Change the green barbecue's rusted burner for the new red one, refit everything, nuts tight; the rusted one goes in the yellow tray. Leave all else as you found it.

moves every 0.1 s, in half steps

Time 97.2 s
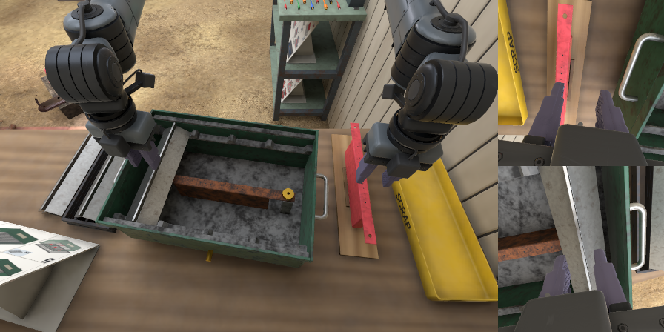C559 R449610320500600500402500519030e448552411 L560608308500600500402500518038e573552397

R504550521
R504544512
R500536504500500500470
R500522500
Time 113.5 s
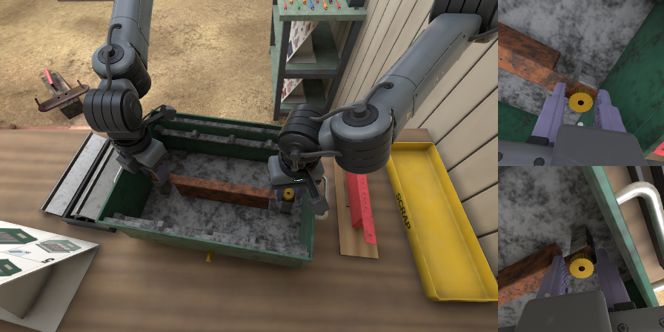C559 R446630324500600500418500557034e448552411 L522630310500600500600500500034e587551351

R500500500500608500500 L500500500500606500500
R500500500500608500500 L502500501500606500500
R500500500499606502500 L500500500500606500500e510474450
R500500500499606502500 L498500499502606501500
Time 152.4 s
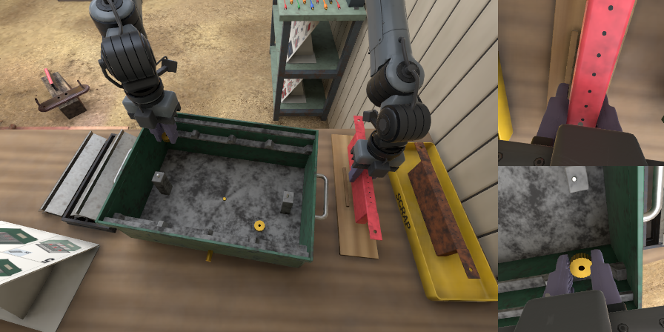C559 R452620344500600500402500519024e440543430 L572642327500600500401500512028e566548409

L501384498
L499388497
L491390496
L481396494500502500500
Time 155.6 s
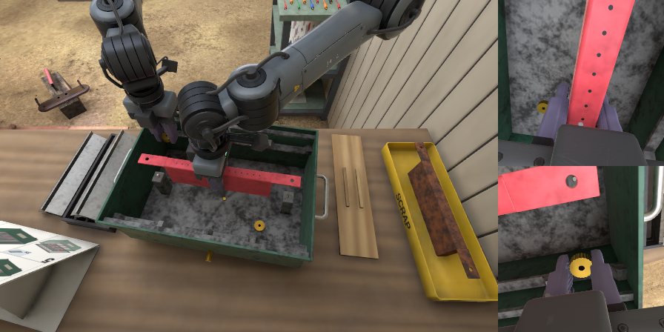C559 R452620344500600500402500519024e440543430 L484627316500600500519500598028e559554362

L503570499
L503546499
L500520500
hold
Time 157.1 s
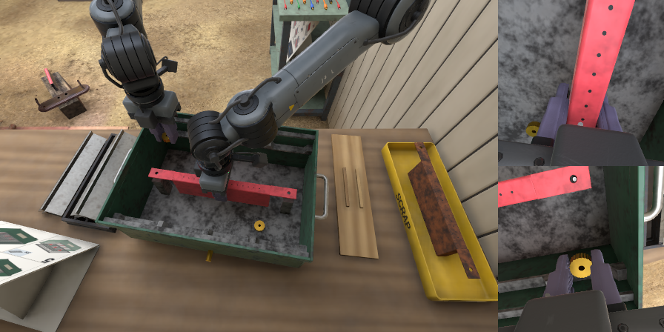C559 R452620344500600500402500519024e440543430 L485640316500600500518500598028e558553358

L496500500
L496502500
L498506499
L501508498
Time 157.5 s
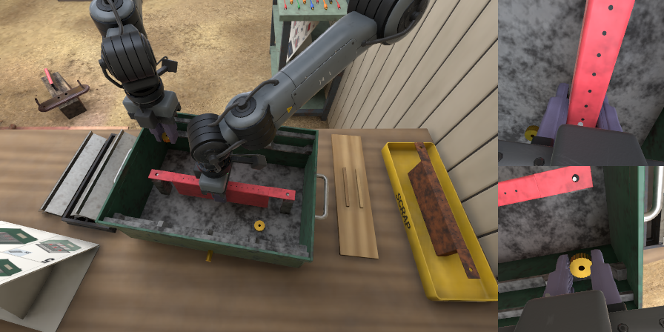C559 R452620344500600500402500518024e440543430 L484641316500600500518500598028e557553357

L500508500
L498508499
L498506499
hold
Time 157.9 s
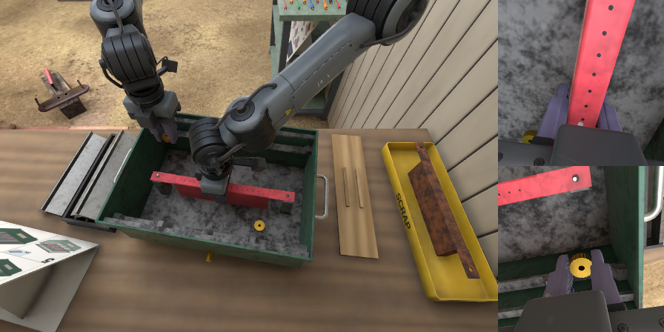C559 R452620344500600500402500518024e440543430 L484644317500600500518500598028e556553356

L500500500
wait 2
L500504500502500501522
L500502500
hold
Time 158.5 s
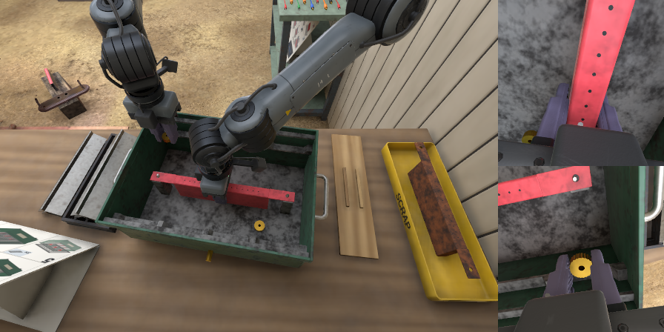C559 R452620344500600500402500519024e440543430 L484644317500600500518500598035e556553356

hold
hold
hold
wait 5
L502500501
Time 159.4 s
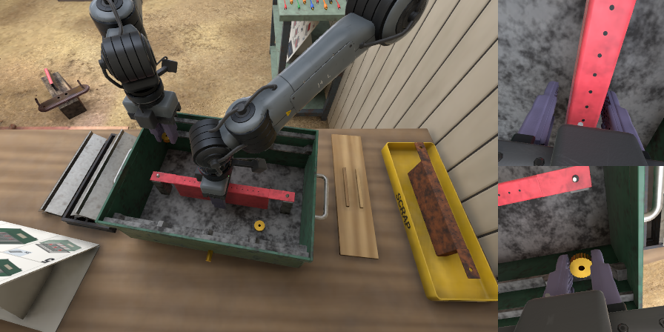C559 R452620343500600500402500519024e440543430 L484644317500600501518499598050e556553356

hold
hold
hold
L500478500
L500452500
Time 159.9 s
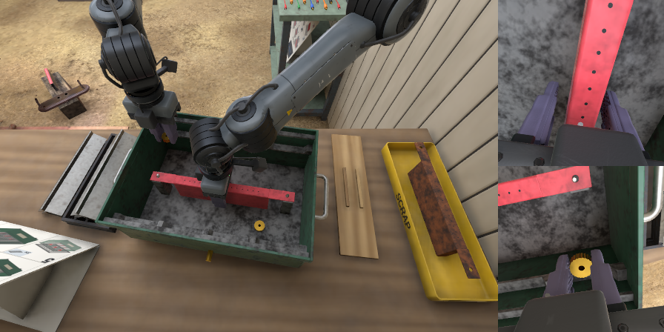C559 R452620343500600500402500519024e440543430 L484642317500600501518499598050e557553357

L503432497
L507422492500498500488
L510446491500484500500
L512478492501470498500
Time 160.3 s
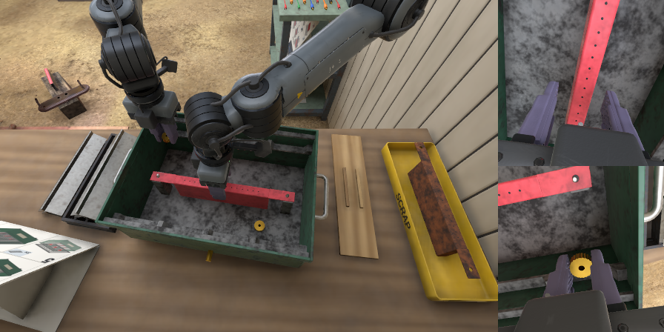C559 R452620343500600500402500519024e440543430 L486628315499600500513500599050e560554362

L513494490501466498500
L512496486498466499500
L517498485498464499500
L519500486500464500500
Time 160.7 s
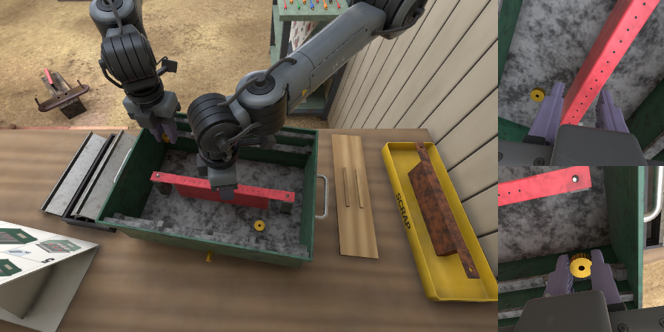C559 R452620343500600500402500519024e440543430 L488627313500600500489500599038e561555364

L517500485500466500500
L517500485500466500500
L517500485500464500500
L517500485500464500500
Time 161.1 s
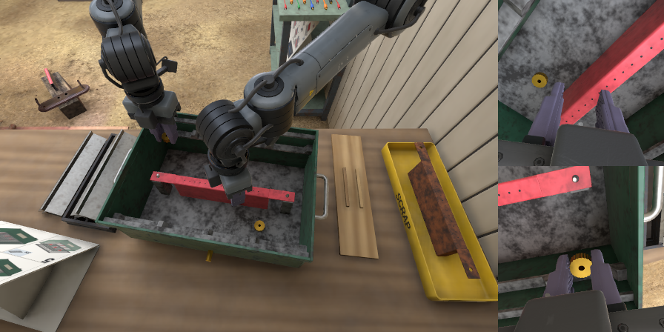C559 R452620343500600500402500519024e440543430 L493627309500600500459500591038e562555365

L517500485500466500500
L517500485500466500500
L517500485500466500500
L517500485498466499500
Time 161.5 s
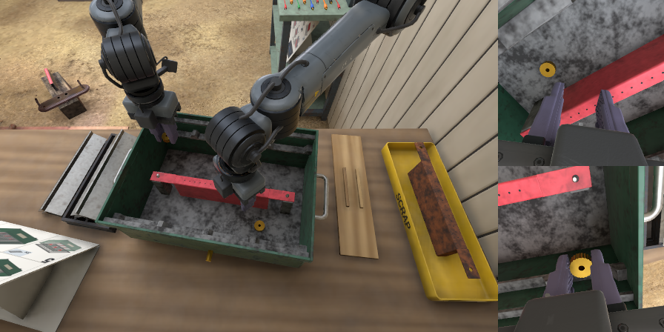C559 R452620343500600500402500519024e440543430 L496627306499600500439499579038e562555367

L517500485498464499500
L519500486500464500500
L517500485500466500500
L517500485501466498500
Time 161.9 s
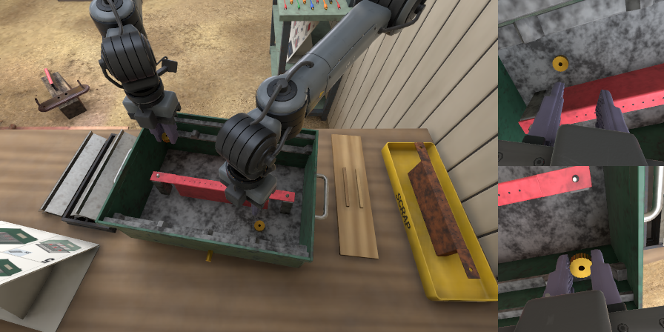C559 R452620344500600500402500519024e440543430 L500627303500600500418500557038e562555367

L517500485501466498500
L517500485500466500500
L516502487500466500500
L513506488500466500500
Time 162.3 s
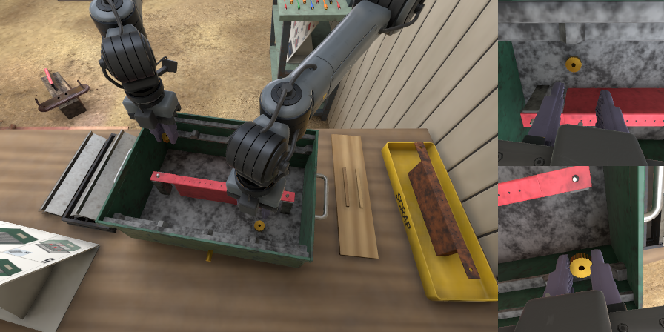C559 R452620344500600500402500518024e440543430 L504627300500600500407500536038e562555367

L511528489498474499500
L510548491498482499500
L507550494500490500500
L502540496
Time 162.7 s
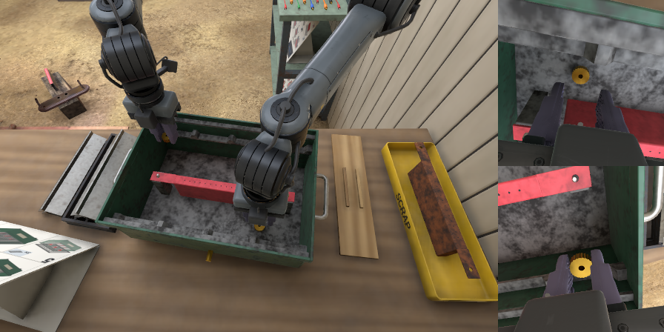C559 R452620344500600500402500519024e440543430 L506634298500600500402500519038e559555366

L500522500
L502508501
hold
hold
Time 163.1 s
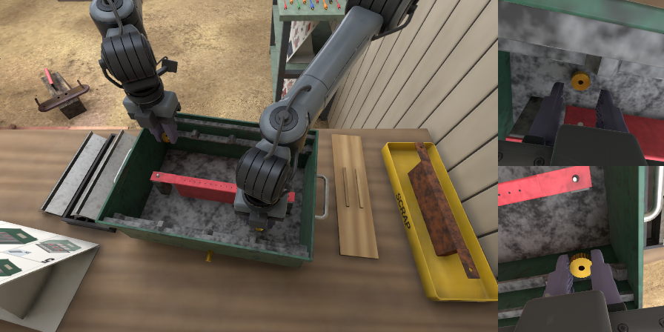C559 R452620343500600500402500519024e440543430 L506639298500600500402500518038e558554366

L500516500
L502532501
L502536501
L500536500
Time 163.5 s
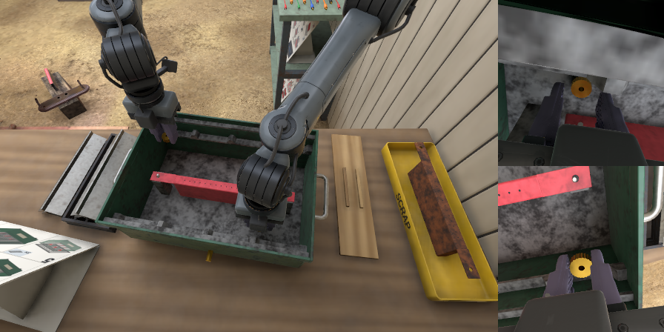C559 R452620343500600500402500519024e440543430 L507643298500600500402500519038e556554364

L500534500
L500528500500500500462
L500516500
L498506499
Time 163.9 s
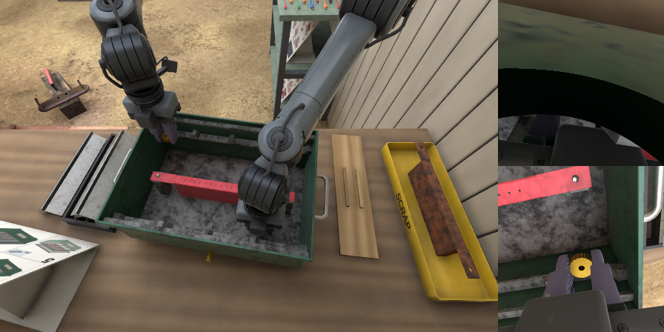C559 R452620343500600500402500519024e440543430 L507650298500600500402500519038e554553362

hold
hold
hold
hold
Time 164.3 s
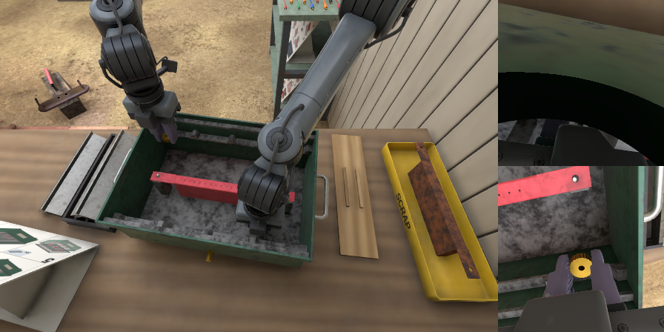C559 R452620344500600500402500519024e440543430 L507650298500600500402500519024e554553362

hold
R494498478 L500482500
R486498455 L500462500
R482496432 L503440499
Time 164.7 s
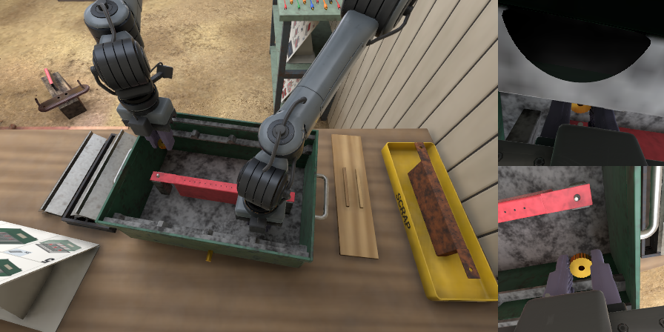C559 R450620337500600500402500519024e444546426 L507645298500600500402500519024e555554364

R478496422 L502424501500500500500
R481494431 L502416501
R487496453 L505414504
R492498477 L523424518
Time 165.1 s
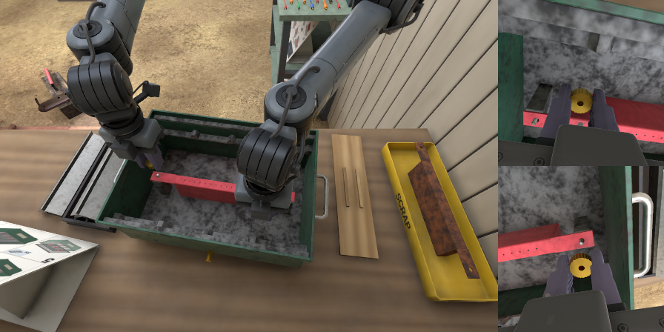C559 R447619324500600500402500519024e448551413 L508626298500600499402500519024e562555368

L545440533
L558466543
L558486543
L546496534
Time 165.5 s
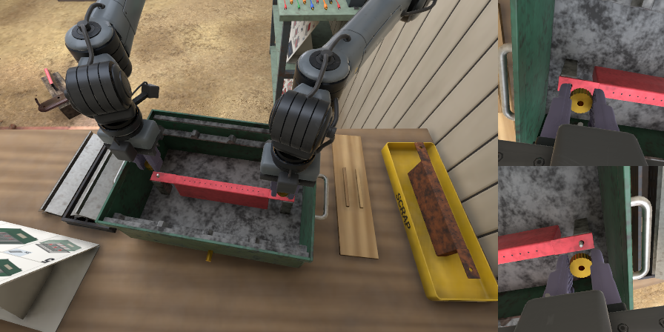C559 R446619324500600500402500518024e448552412 L519619307500600500402500519024e573556378

L531498524
L515500511
L506500502
hold
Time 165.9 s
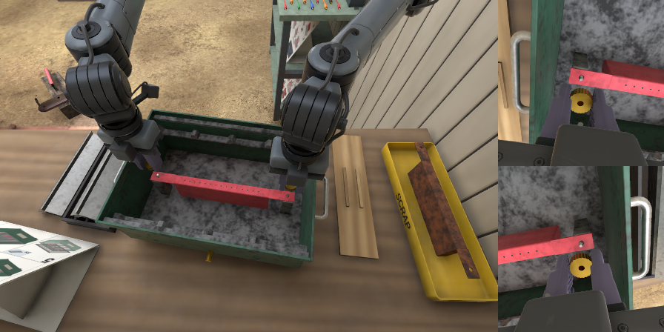C559 R446619324500600500402500519024e448552413 L522619310500600500402500519024e576555382

hold
R500516500 L500518500
R501530498 L501532498
R498532499 L500534500
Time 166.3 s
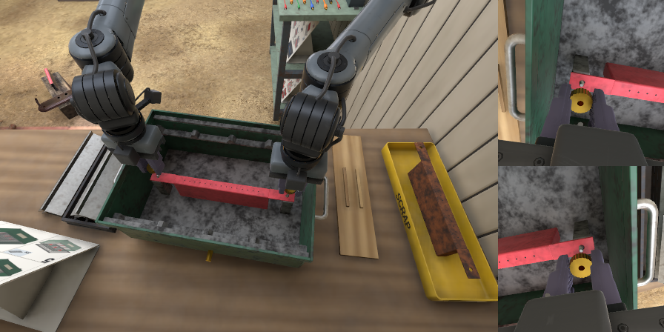C559 R446623324500600500402500518024e447552412 L523623309500600500402500519024e575555382

R498528499 L500530500
R500520500 L500524500
R501514498 L500516500
R501514498 L500512500
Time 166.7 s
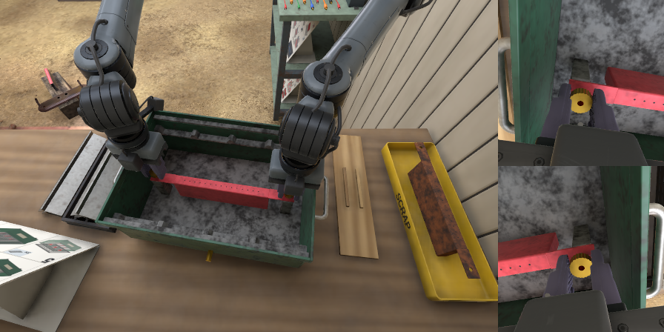C559 R446627323500600500402500518024e444552411 L523628309500600500402500519024e573555382

R500512500500494500500 L500512500500494500500
R500508500500458500500 L501508498500462500500
R500506500498418499500 L501504498500428500500
R501500498498400499500 L500500500498412499500
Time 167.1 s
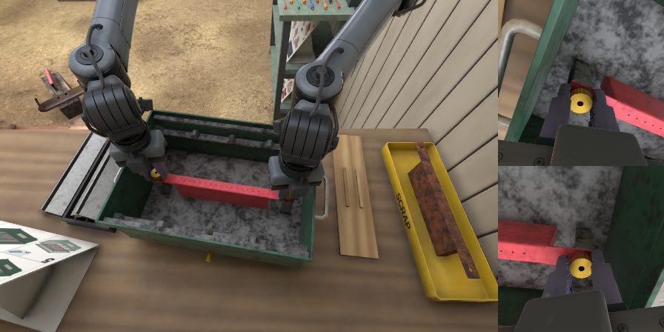C559 R446629323500600499403500478025e442552410 L523630309500600500402500482025e571555382

R500498500500396500500e463502479 L502500501500408500500
R500500500500396500500 L502500501500408500500
R500500500502396501500 L503500499500408500500
R500500500501396503500 L502502501500406500500
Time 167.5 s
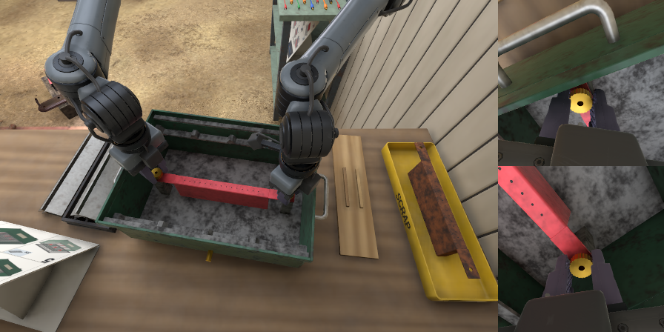C559 R447629324500600500447500415025e433553405 L523630309500600500437500422025e565555383

R500500500500396500500 L500502500500408500500
R497500501500398500500 L499502502500410500500
R500500500500396500500 L499502502500408500500
R500500500500396500500 L499502502500410500500e461492501
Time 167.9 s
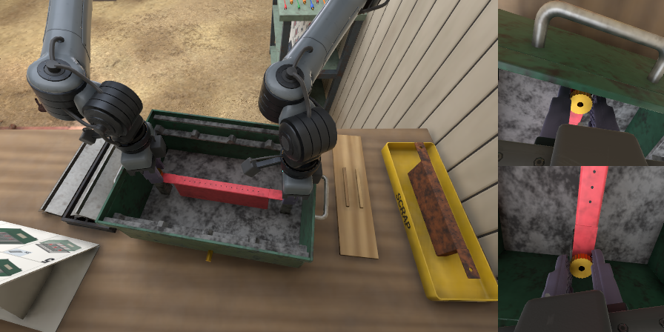C559 R447629324500600500522500402025e420550397 L523630309500600500502500400024e555554383

R500500500500396500500 L499502502501416498500e484496498
R500500500500396500500 L500502500500446500500
R500500500501398498500e447476461 L499502502500482500500e500500500
R500500500501396498500
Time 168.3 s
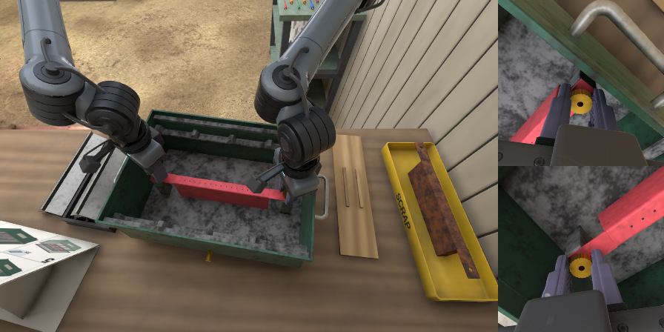C559 R446629324500600500585500447025e406545388 L523630310500600500534500406024e553553383

R500500500500398500500
R500500500500398500500e467478465
R499500502500396500500
R499500502500396500500
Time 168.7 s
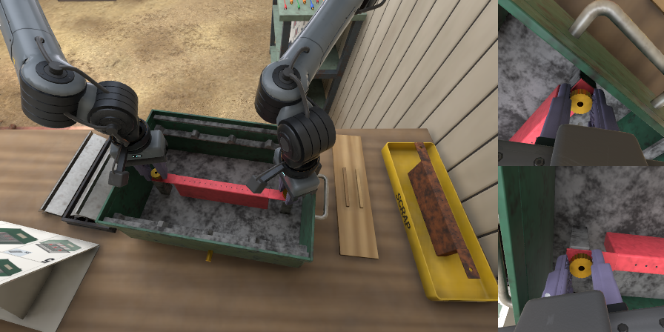C559 R446630324500600500598500521025e398540380 L523630310500600500534500406024e553554383

R499500502500396500500
R500500500502398501500e482480469
R500500500500398500500
R500500500500396500500
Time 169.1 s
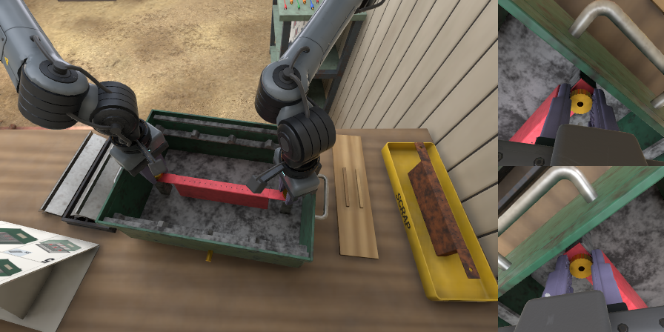C559 R446630324500600500553500585025e393535372 L523630310500600500534500406024e553553383

R497500501500404500500
R500500500500440500500
hold
hold
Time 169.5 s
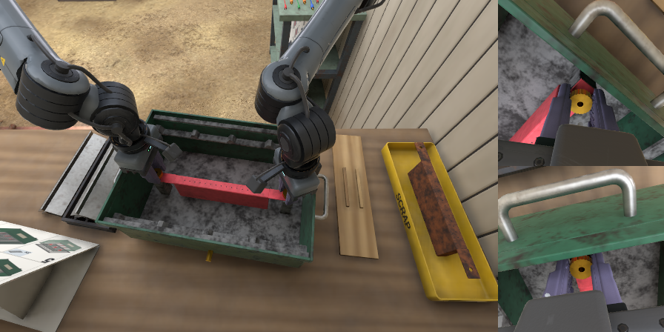C559 R446630324500600500521500598024e391532368 L523630310500600500534500406024e553553383

hold
R500500500500542500500e508512516 L500502500500544500500
R500500500500586500500 L500502500500590500500
R500500500500602500500 L500502500500604500500
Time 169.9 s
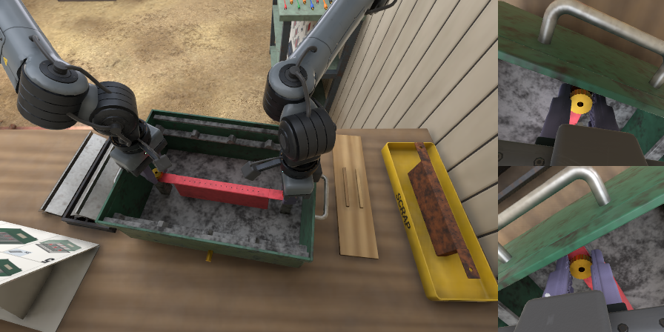C559 R446630324500600500559500581024e393534371 L523630309500600500492500400024e558554383

R500500500500604500500 L500502500500604500500
R500500500500602500500e523524533 L500502500500604500500
R500500500500602500500 L500502500500606500500
R501500498500602500500 L500502500498606499500
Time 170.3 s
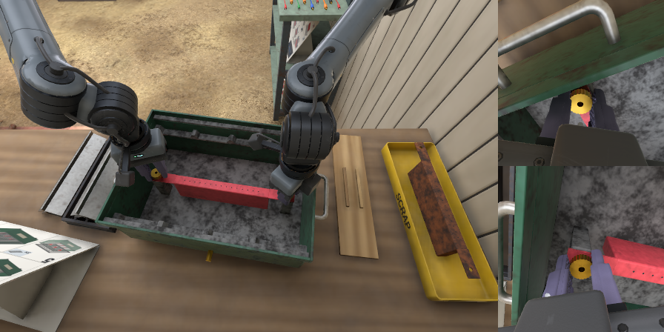C559 R446630324500600500599500514024e397539379 L523630309500600500423500436024e567555383

R501500498500602500500 L500502500498606499500
R501500498500604500500e536526539 L500502500500606500500
R501500498500602500500 L500502500501606498500
R501500498500602500500 L500502500500606500500
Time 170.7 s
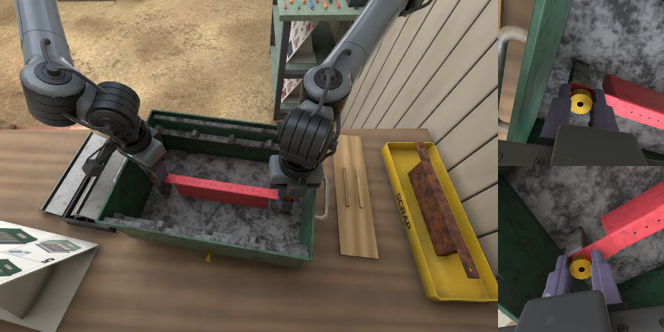C559 R446630324500600500580500440024e405544386 L522630309500600500400500510024e573555382

R501500498500602500500e551526540 L500502500500604500500
R501500498500602500500 L500502500498606499500
R501500498500602500500 L500502500498604499500
R501500498500602500500e567520543 L500502500500604500500
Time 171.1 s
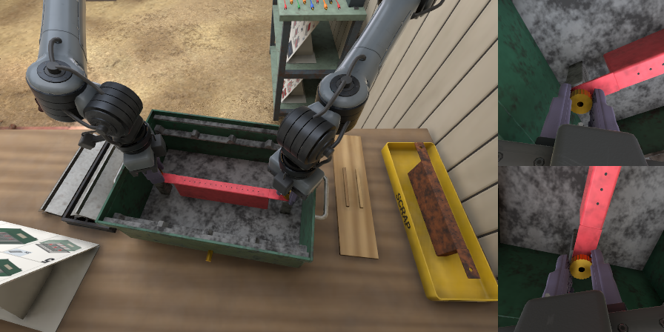C559 R447630324500600500513500401024e417549395 L522630309499600500437500577024e576555379

R499500497500602500500 L502502501501606498500
R499500497500602500500 L502502501498606499500
R498500499500602500500 L500502500498604499500
R498500499500602500500 L500502500498606499500
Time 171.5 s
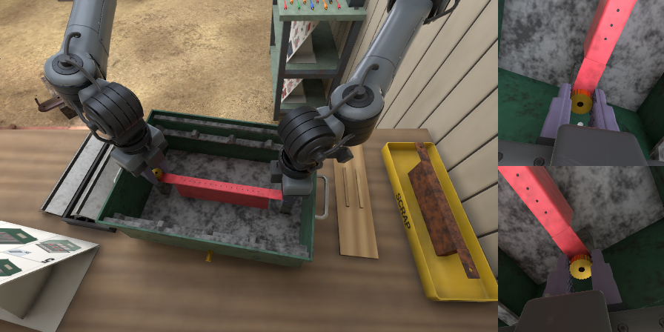C559 R447630324500600500438500421024e431552403 L522630309499600500511500599024e579555374

R498500499500602500500 L500502500498606499500
R498500499500602500500 L500502500498606499500
R498500499500602500500 L500502500500604500500
R498500499500602500500 L500502500500604500500
